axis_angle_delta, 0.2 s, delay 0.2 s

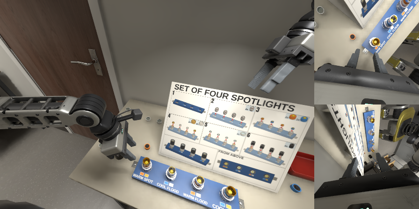R 473 -167 317, -41 40 -82, -90 -5 43, 54. L 303 162 107, 12 -32 -94, -93 -37 1, 40. Base. Camera 120 23 509, 71 20 -67, 27 -96 0

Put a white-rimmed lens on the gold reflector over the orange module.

right position: -4.6 -6.0 -2.4; rotation: -0.36 -0.45 0.82 15.5
left position: 0.5 4.9 -0.7; rotation: 0.27 0.15 0.95 17.6; gripper: 4.4
base: 0.0 0.0 0.0
